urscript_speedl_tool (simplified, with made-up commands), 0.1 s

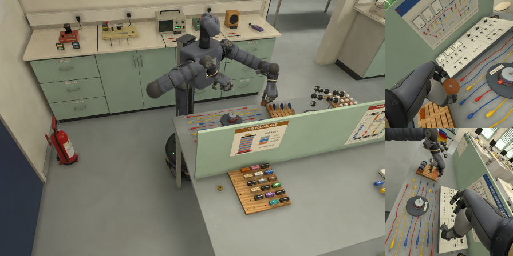R 204 889 1238, 1 99 11, 99 0 -13, 40, tips 15 9 116, 15 85 117, 7 43 74, -10 40 66, -22 39 60. L 512 1048 1330, -13 99 3, -6 -4 100, 29, tips 15 -16 124, 15 -76 125, 6 -45 64, -10 -43 57, -21 -41 52. Base. Camera 1238, 2 70 71, 100 -3 0

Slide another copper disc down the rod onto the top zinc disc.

right: speedl(in_tool([0.000, 0.000, 0.000, 0.00, 0.00, 0.00]), a=5)
right: rq_move(148)
right: set_thumb([0.000, 0.000, 0.000])
right: set_index([0.000, 0.000, 0.000])
right: set_middle([0.000, 0.000, 0.000])
right: set_ring([0.000, 0.000, 0.000])
right: set_little([0.000, 0.000, 0.000])
left: speedl(in_tool([0.188, 0.004, 0.056, -0.09, 0.66, 0.15]), a=5)
left: rq_move(217)
left: set_thumb([0.000, 0.000, 0.000])
left: set_index([0.000, 0.000, 0.000])
left: set_middle([0.000, 0.000, 0.000])
left: set_ring([0.000, 0.000, 0.000])
left: set_little([0.000, 0.000, 0.000])
set_base([0.000, 0.000, 0.00])
